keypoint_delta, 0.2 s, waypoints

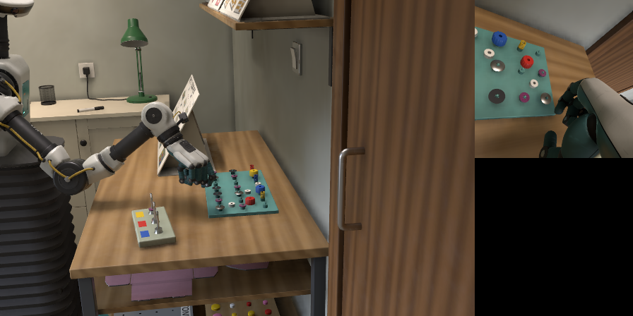R -128 525 1384, -1 100 1, 89 1 -46, 15, tips 17 26 107, 17 68 108, 6 44 75, -10 40 66, -22 40 59. Base. Camera 594, -1 30 95, 100 3 0

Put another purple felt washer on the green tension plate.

R541518519498500500506499495t500499500i500500500m500500500r500499500l500500500 B500500500
